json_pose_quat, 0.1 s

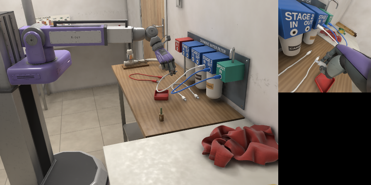R 735 11 932, 20 6 -98, 43 -90 3, 10, tips 15 35 121, 23 60 122, 5 61 122, -8 28 64, -17 31 56. Base. Camera 682 -1296 1415, -9 91 -41, 100 7 -6
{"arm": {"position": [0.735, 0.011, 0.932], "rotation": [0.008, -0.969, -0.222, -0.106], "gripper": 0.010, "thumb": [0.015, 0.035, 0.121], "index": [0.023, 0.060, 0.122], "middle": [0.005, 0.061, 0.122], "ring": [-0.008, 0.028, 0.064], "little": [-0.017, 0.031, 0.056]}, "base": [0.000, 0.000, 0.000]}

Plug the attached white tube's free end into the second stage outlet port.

{"arm": {"position": [0.745, 0.003, 0.946], "rotation": [0.004, -0.989, -0.139, -0.040], "gripper": 0.000, "thumb": [0.016, 0.053, 0.114], "index": [0.022, 0.050, 0.120], "middle": [0.006, 0.051, 0.118], "ring": [-0.008, 0.029, 0.063], "little": [-0.017, 0.031, 0.057]}}
